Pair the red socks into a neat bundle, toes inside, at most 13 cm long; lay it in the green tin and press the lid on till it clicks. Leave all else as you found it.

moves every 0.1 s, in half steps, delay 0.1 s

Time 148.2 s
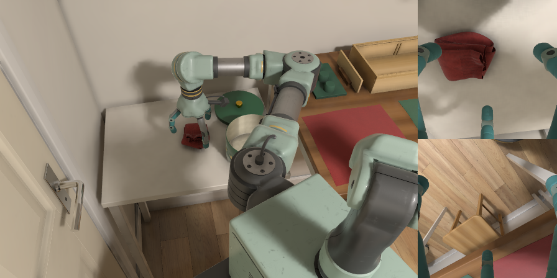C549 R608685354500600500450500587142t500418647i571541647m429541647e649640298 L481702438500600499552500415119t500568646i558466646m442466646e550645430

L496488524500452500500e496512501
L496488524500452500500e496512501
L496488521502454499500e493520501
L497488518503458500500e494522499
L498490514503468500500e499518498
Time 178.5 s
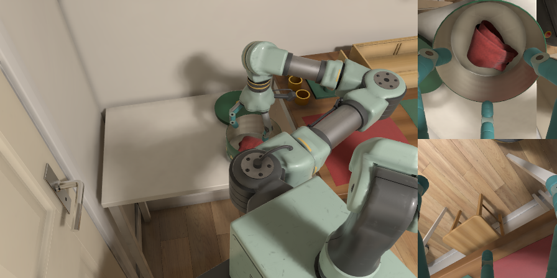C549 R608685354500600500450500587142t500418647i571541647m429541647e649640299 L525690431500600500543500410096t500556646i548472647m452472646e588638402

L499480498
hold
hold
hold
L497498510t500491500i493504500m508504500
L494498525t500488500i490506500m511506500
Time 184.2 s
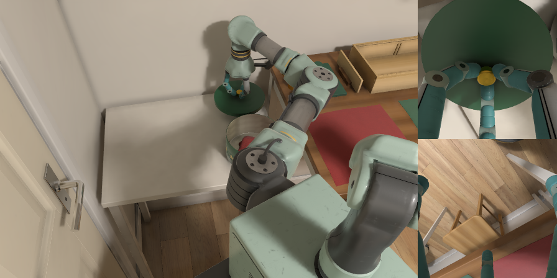C549 R608685354500600500450500587142t500418647i571541647m429541647e649640298 L517698478500600500543500410016t500515646i515491646m486492646e562648424

L503440469t500470480i463523466m535519469
L503464478
L501480489
hold
hold
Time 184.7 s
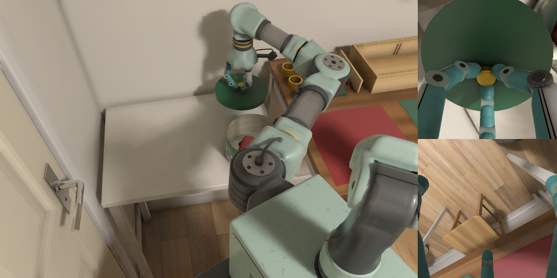C549 R608685354500600500450500587142t500418647i571541647m429541647e649640298 L517690473500600500543500410015t500515646i515491646m487492645e564642423

hold
L500496484
L503496469
L510496438e540490473
L514494412
L520494387
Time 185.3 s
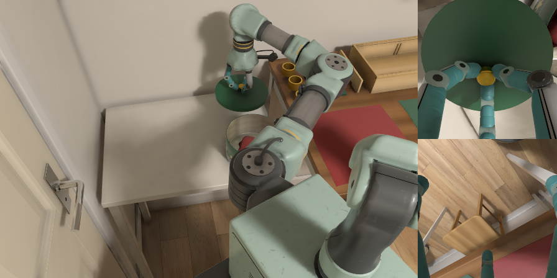C549 R608685354500600500450500587142t500418647i571541647m429541647e649640298 L518689469500600500543500410015t500515645i515491646m487492645e569640420

L522494370
L524494360500500500500
L523494359
L523496362
L520500374e554488436
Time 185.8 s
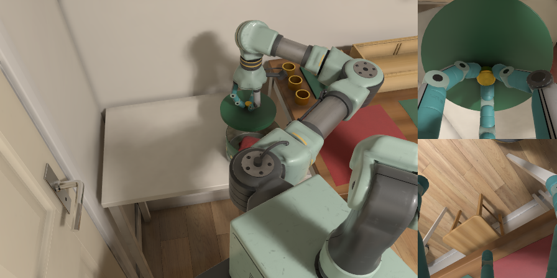C549 R608685354500600500450500587142t500418647i571541647m429541647e649640298 L522689445500600501543501410015t500515645i515491646m487492645e583638407

L515512406
L509522441
L505528471
L500530487t501475485i467520473m530515477
L498526494t501479488i471518478m526513482
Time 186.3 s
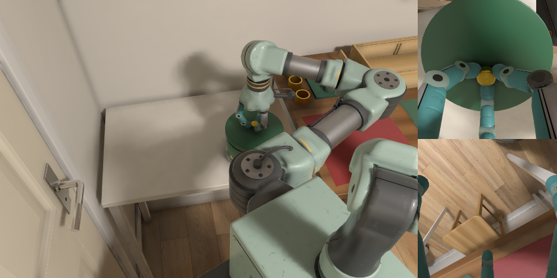C549 R608685354500600500450500587142t500418647i571541647m429541647e649640299 L525692430500600501543500410015t500515645i515491646m487492645e588639402

L499518496t501479488
Lt501479488
L500502497
Lt501477487i469519476m528514480
Lt501475484i466521471m531516475
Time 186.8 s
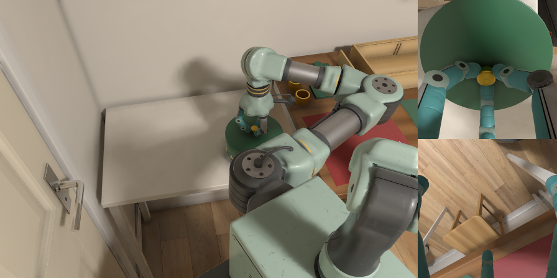C549 R608685354500600500450500587142t500418647i571541647m429541647e649640299 L525695430500600500543500410015t500515645i515491646m487492645e588642401

Lt501472481i463522467m534518471
Lt501471480i462523465m535518469
hold
L499502498t501471481
L499506498
L499510498
L499516498
L499522498
L499526498
L499528498t500471480i463522467m534520469
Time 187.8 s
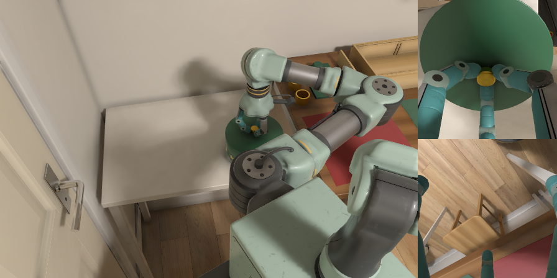C549 R608685353500600500450500587142t500418647i571541647m429541647e648640299 L525696430500600501543501410015t500514645i515491646m487492645e588643401

L499530498
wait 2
L500524500
L500520500
L500512500
L500502500
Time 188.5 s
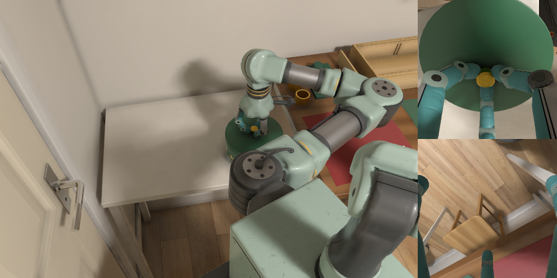C549 R608685353500600500450500587142t500418647i571541647m429541647e649640299 L525696430500600501543501410015t500514644i515490645m487491644e588644401

L500494500
L499486498
L499482498
L498482497t500473483i465521471m533519473
Lt500478488i471518479m527516481
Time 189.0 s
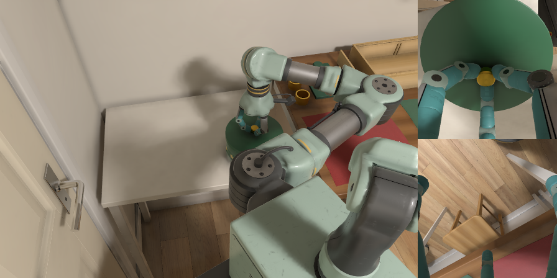C549 R608685354500600500450500587142t500418647i571541647m429541647e649640299 L525695430500600500543500410015t500514645i515491646m487492645e588642401

L499492496t500479488i472517480m526515482
L500500497
L499506498
L499508498
L499506498t500477486i470518478m528515479
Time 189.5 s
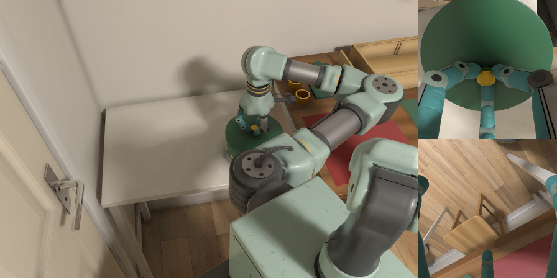C549 R608685354500600500450500587142t500418647i571541647m429541647e649640299 L525695430500600500543500410016t500515645i515491646m486492645e588642401

Lt500474484i467520474m531517476
Lt500478488i472518480m526514482
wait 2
Lt500489494i485510491m514508492
Lt500500499i499500500m501500500
Lt500501500i501499500m499499500
L499500496t500502500i502499500m498499500
Lt500503500i503499500m497498500
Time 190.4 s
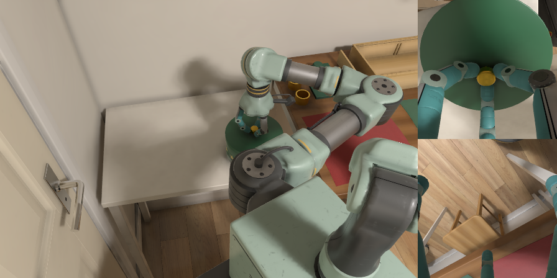C549 R608685354500600500450500587142t500418647i571541647m429541647e649640299 L525695430500600500543500410021t500517646i517489646m484491646e588643401

Lt500509500i507496500m493496500
Lt500509501i508496500m492495501
Lt500507501i505498500m494497501
Lm497498501
hold
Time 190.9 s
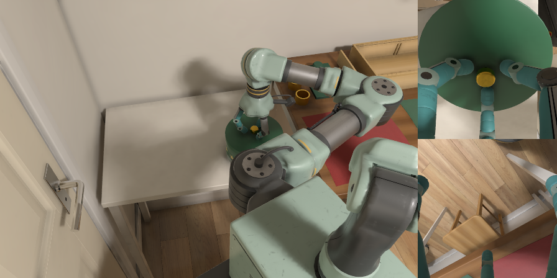C549 R608685354500600500450500587142t500418647i571541647m429541647e649640299 L525696430500600500543500410039t500528647i524486646m476486647e588643401

Lt500501500
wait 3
L499492498t500502500i502499500m498499500
L499484498
L499468498
L499450498
L499426496
L499404496
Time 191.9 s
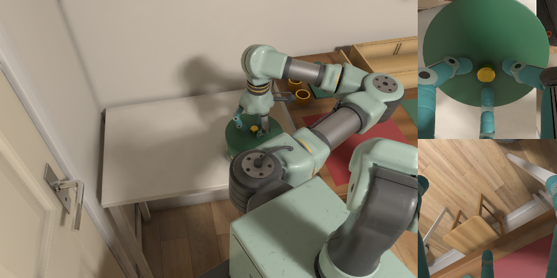C549 R608685354500600500450500587142t500418647i571541647m429541647e649640299 L525691430500600500543500410043t500530647i526485646m474485647e588638401

L499398496e497406487
L499406498e494412487
L499430498
L499458498
hold
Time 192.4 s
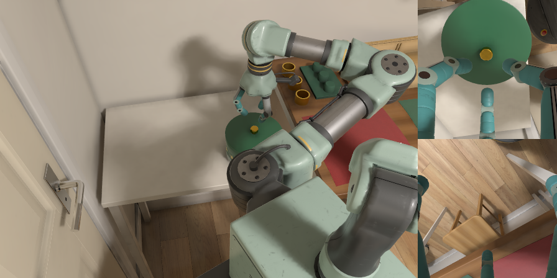C549 R608685354500600500450500587142t500418647i571541647m429541647e649640299 L525675430500600500543500410043t500530647i526485646m474485647e587622400

hold
hold
hold
L499496496
hold
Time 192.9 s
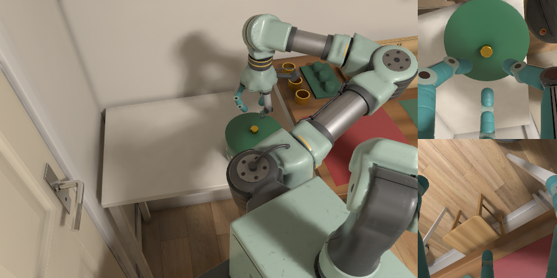C549 R608685354500600500450500587142t500418647i571541647m429541647e649640299 L525674430500600500543500410043t500530647i526485646m474485647e587622399

hold
hold
hold
hold
hold
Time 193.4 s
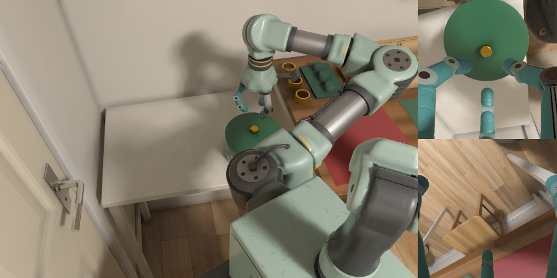C549 R608685354500600500450500587142t500418647i571541647m429541647e649640299 L525674430500600500543500410043t500530647i526485646m474485647e587622399

done
